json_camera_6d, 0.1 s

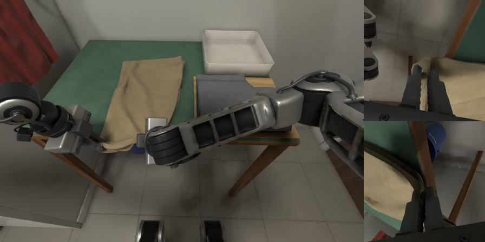R -97 51 490, -34 3 94, -1 100 -4, 5. L -240 66 465, 26 47 84, 1 -88 48, 10. Base. Head 0 53. Camera 1221, 0 -61 -79
{"right": {"position": [-0.097, 0.051, 0.490], "rotation": [0.942, 0.020, 0.336, -0.007, 0.999, -0.039], "gripper": 0.005}, "left": {"position": [-0.240, 0.066, 0.465], "rotation": [-0.965, 0.120, 0.233, 0.008, -0.875, 0.483], "gripper": 0.010}, "base": [0.000, 0.000, 0.000], "head": [0.000, 0.918]}

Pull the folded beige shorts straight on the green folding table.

{"right": {"position": [-0.095, 0.056, 0.486], "rotation": [0.942, 0.033, 0.335, -0.007, 0.997, -0.078], "gripper": 0.005}, "left": {"position": [-0.240, 0.066, 0.469], "rotation": [-0.965, 0.120, 0.233, 0.008, -0.875, 0.484], "gripper": 0.005}, "base": [0.000, 0.000, 0.000], "head": [0.002, 0.916]}
